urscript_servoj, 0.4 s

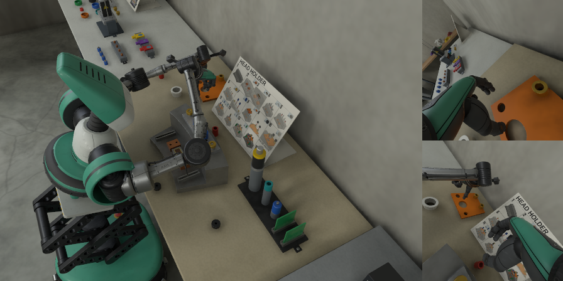R joints 117 14 -62 87 68 -94 42, 577 59 222, -1 0 -100, 90 43 -1, 36, tips 15 21 124, 24 72 125, 6 72 125, -10 40 66, -22 39 60. L joints 98 27 -52 57 22 -112 86, 711 347 63, -1 0 -100, -17 -99 0, 71, tips 15 -4 124, 23 -89 125, 7 -90 125, -10 -41 65, -22 -40 59. Torso joints 91. Base. Camera 80 -980 1168, 31 60 -74, 89 -46 -1
servoj([2.0416, 0.2465, -1.0766, 1.5197, 1.1947, -1.6432, 0.7381]) # right
rq_move(159) # right
set_thumb([0.015, 0.021, 0.124]) # right
set_index([0.024, 0.072, 0.125]) # right
set_middle([0.006, 0.072, 0.125]) # right
set_ring([-0.010, 0.040, 0.066]) # right
set_little([-0.022, 0.039, 0.060]) # right
servoj([1.7093, 0.4769, -0.9097, 0.9897, 0.3914, -1.9560, 1.5086]) # left
rq_move(67) # left
set_thumb([0.015, -0.004, 0.124]) # left
set_index([0.023, -0.089, 0.125]) # left
set_middle([0.007, -0.090, 0.125]) # left
set_ring([-0.010, -0.041, 0.065]) # left
set_little([-0.022, -0.040, 0.059]) # left
set_torso([0.091])
set_base([0.000, 0.000, 0.0000])

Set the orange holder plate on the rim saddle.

set_middle([0.006, 0.073, 0.125]) # right
set_ring([-0.010, 0.040, 0.065]) # right
set_little([-0.021, 0.039, 0.059]) # right
servoj([1.7071, 0.4644, -0.9122, 0.9656, 0.3825, -1.9490, 1.5220]) # left
set_middle([0.006, -0.090, 0.125]) # left
set_ring([-0.010, -0.041, 0.066]) # left
